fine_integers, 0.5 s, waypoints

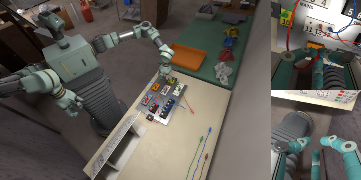R 437 -119 400, 0 0 -100, 0 -100 0, 23, tips 0 -19 146, 17 9 147, -17 10 147. L 438 531 179, 0 0 -100, 92 -39 0, 9, tips 0 15 147, 10 1 142, -13 0 144. Base. Camera 893 13 947, -53 27 -80, 57 81 -10
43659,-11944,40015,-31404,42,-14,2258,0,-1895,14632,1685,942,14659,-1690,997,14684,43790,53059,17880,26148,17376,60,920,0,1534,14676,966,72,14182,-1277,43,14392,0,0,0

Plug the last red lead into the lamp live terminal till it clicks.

43694,-11980,40024,-31378,232,2,2266,0,-1903,14632,1697,938,14655,-1658,979,14669,39236,51299,13274,29170,19028,-4210,0,0,1500,14673,-513,210,13332,434,133,13513,-22,-18,9
